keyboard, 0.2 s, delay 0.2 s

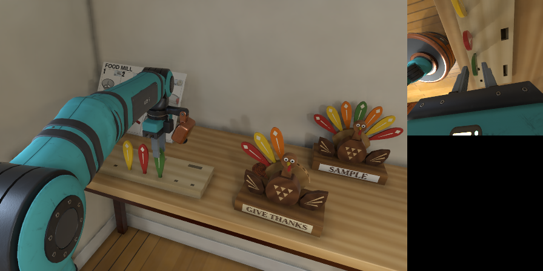R -122 475 765, 0 100 -1, 32 1 95, 30. Camera 606, 2 48 88, 100 -4 0

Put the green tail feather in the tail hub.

-
